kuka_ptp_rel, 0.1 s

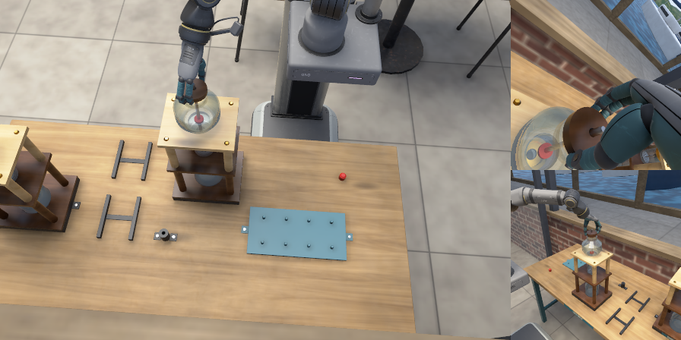R joints 15 24 -43 74 40 60 -43, 465 -329 464, 0 1 -100, 94 -33 0, 51, tips 12 4 105, 18 68 105, 3 69 105. Torso joints 577. Base. Camera 1024 -179 1206, -45 0 -90, -6 100 3

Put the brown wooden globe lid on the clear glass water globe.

PTP_REL {A1 -0.05, A2 -0.03, A3 0.12, A4 0.61, A5 0.11, A6 -0.54, A7 -0.29}
GRIP(36.9)
